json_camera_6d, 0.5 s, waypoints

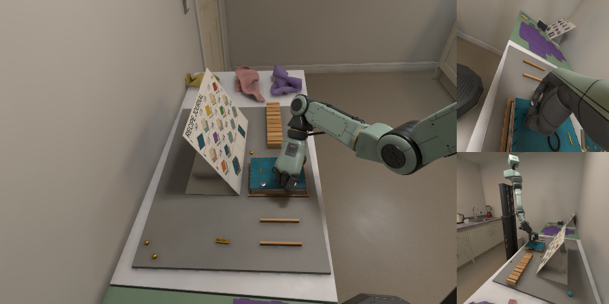R 212 113 1002, 7 76 65, -48 60 -65, 6, tips 22 38 129, 24 74 131, 8 52 89, -13 49 79. Base. Camera 817, -8 -74 -67
{"arm": {"position": [0.212, 0.113, 1.002], "rotation": [0.877, 0.265, -0.400, -0.475, 0.599, -0.645], "gripper": 0.006, "thumb": [0.022, 0.038, 0.129], "index": [0.024, 0.074, 0.131], "middle": [0.008, 0.052, 0.089], "ring": [-0.013, 0.049, 0.079]}, "base": [0.000, 0.000, 0.000]}

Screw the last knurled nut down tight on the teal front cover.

{"arm": {"position": [0.211, 0.114, 1.002], "rotation": [0.877, 0.264, -0.401, -0.475, 0.598, -0.646], "gripper": 0.000, "thumb": [0.022, 0.043, 0.125], "index": [0.025, 0.065, 0.127], "middle": [0.008, 0.052, 0.085], "ring": [-0.013, 0.049, 0.075]}, "base": [0.000, 0.000, 0.000]}
